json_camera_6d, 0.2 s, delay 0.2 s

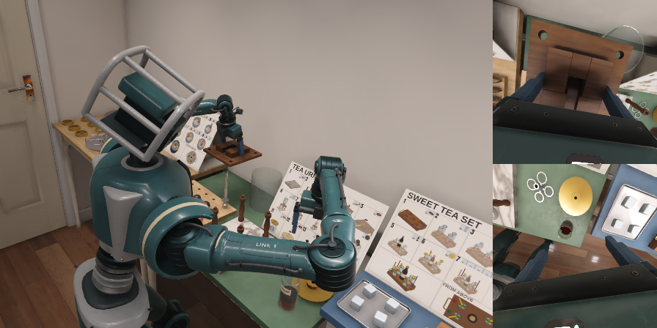R 196 196 1020, -7 89 46, 96 19 -22, 110. L -59 -70 1540, 12 79 60, 68 38 -63, 104. Base. Camera 907, 7 -89 -45
{"right": {"position": [0.196, 0.196, 1.020], "rotation": [0.286, -0.421, 0.860, 0.955, 0.194, -0.223], "gripper": 0.110}, "left": {"position": [-0.059, -0.070, 1.540], "rotation": [0.726, -0.485, 0.487, 0.677, 0.381, -0.630], "gripper": 0.104}, "base": [0.000, 0.000, 0.000]}

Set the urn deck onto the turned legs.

{"right": {"position": [0.196, 0.196, 1.020], "rotation": [0.286, -0.422, 0.860, 0.955, 0.194, -0.223], "gripper": 0.110}, "left": {"position": [-0.041, -0.024, 1.452], "rotation": [0.726, -0.486, 0.487, 0.677, 0.379, -0.631], "gripper": 0.094}, "base": [0.000, 0.000, 0.000]}
